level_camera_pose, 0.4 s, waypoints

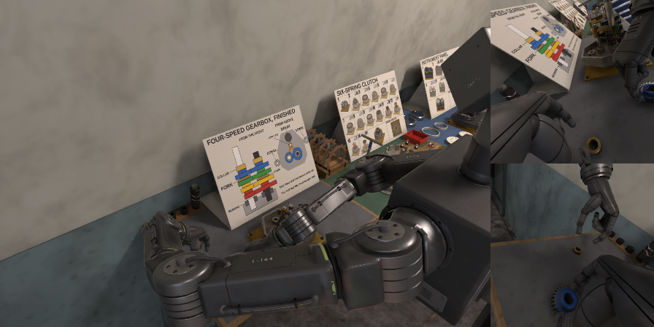R 44 804 632, -9 97 -23, -93 0 37, 20, tips 13 16 104, 12 62 105, 5 36 56, -8 34 50, -18 33 46. L -95 773 667, 23 97 -8, -35 0 -94, 19, tips 13 -17 105, 13 -62 105, 5 -36 62, -8 -34 55, -18 -33 50. Base. Camera 825, 2 57 82, 100 -3 0
R511701408491597477407500537020t500500500i500500500m500500500r500500500l500500500 L476693417523597492465500406019t500500500i500500500m500500500r500500500l500500500 B500500500

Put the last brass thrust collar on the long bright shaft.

R518679416491597477407500536005t501511498i502490498m500500498r500501498l500500498 L476693417522597492465500406019i500500501
